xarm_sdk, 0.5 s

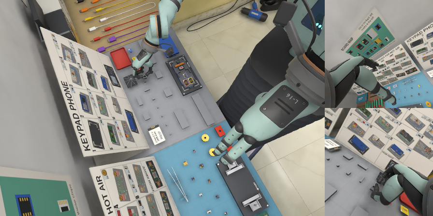R 386 -397 32, 10 29 -95, 94 -34 0, 3, tips 15 27 91, 15 48 92, 5 36 59. L 471 -29 463, 0 0 -100, -100 0 0, 81, tips 13 10 103, 18 -89 104, 3 -90 105. Base. Camera 614 -52 799, -23 -25 -94, -71 70 -1
right.set_servo_cartesian([386.2, -397.4, 32.0, 180.0, -17.9, 70.1])
right.set_gripper_position(31)
right.move_thumb(14.9, 26.9, 90.7)
right.move_index(15.3, 48.3, 91.6)
right.move_middle(5.4, 36.5, 59.4)
left.set_servo_cartesian([471.1, -28.6, 462.6, 179.8, 0.0, -89.9])
left.set_gripper_position(850)
left.move_thumb(12.7, 10.3, 103.3)
left.move_index(17.8, -89.0, 104.3)
left.move_middle(3.4, -89.5, 105.2)
base.move(0.0, 0.0, 0.0)

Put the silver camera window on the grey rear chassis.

right.set_servo_cartesian([341.7, -385.1, 42.4, 180.1, -18.0, 70.2])
right.set_gripper_position(2)
right.move_thumb(14.9, 28.9, 90.0)
right.move_index(15.2, 46.7, 90.7)
right.move_middle(5.3, 36.4, 59.8)
left.set_servo_cartesian([470.8, -28.6, 462.6, 179.9, -0.1, -90.0])
